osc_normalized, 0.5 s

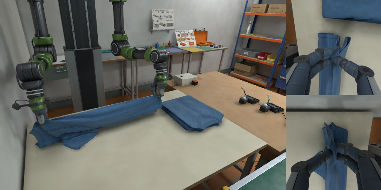R 445 -278 151, -31 -6 -95, -94 -10 31, 1, tips 0 -8 141, 12 10 145, -12 9 145. L 405 332 151, -31 -1 -95, 95 6 -31, 0, tips 0 5 141, 12 -8 144, -12 -7 144. Base. Camera 1237 -155 623, -81 39 -44, 42 91 2

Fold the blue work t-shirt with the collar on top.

[0.114, 0.009, -0.112, 0.000, 0.024, 0.001, 1.00, 0.000, 0.000, 0.000, 0.000, 0.000, 0.000, 0.000, 0.000, 0.000, 0.117, 0.008, -0.113, 0.000, 0.010, 0.000, 1.00, 0.000, 0.000, 0.000, 0.000, 0.000, 0.000, 0.000, 0.000, 0.000, 0.000, 0.000, 0.000]
